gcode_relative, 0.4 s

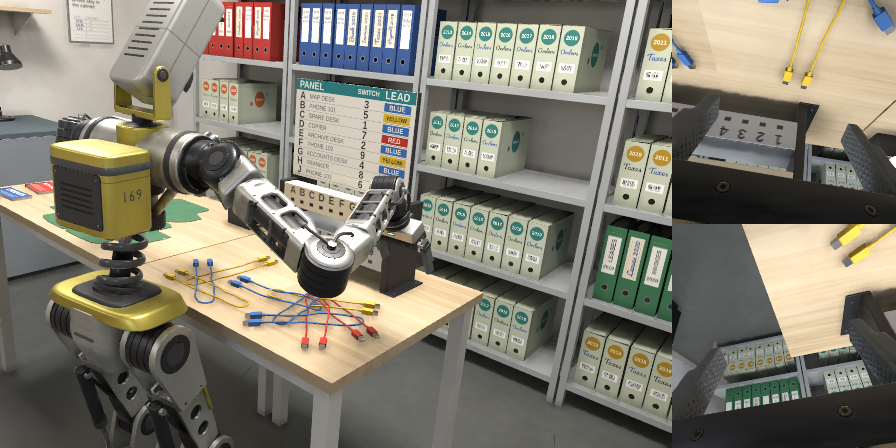R 361 -485 184, 49 -9 -86, 17 98 0, 110. L 392 28 195, 48 -13 -87, 26 97 -1, 110. Base. Camera -805 -940 647, 84 46 -30, 50 -86 7

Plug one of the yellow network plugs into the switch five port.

T2 G91 G1 X10.9 Y-1.7 Z-12.1 A0.3 B-0.7 C0.1 S70.0
